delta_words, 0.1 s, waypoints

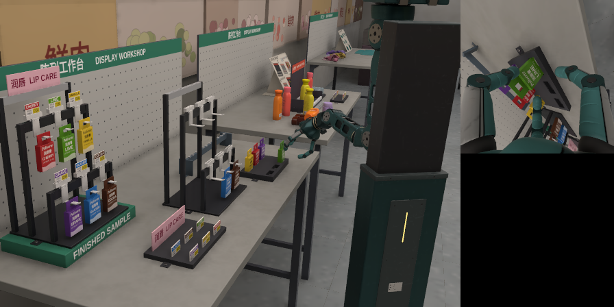R 280 616 1930, -55 81 21, 6 29 -95, 70, tips 0 -43 152, 37 22 152, -37 22 152. Base. Camera 700, 1 32 95, 100 -3 0

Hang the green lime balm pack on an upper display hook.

R left 17 down 11 away 6 open 1t500500500i501500500m500500500 B500500500
